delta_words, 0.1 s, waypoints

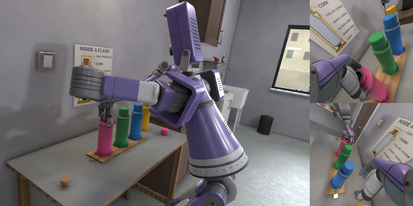R -18 275 1306, 0 100 0, -90 0 -45, 47, tips 15 16 124, 24 78 125, 6 78 125, -10 41 66. L -207 382 978, 0 100 -1, 46 -1 -89, 65, tips 15 -6 125, 24 -87 125, 6 -86 125, -10 -42 57. Base. Camera 571, 3 24 97, 99 -13 0

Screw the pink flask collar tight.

R right 0 tipaway 0 close 1t500501500i500499500m500499500r500500499 L away 1 cw 27 tipright 1 close 15t502473497i499514499m500514498r500500500 B500500500
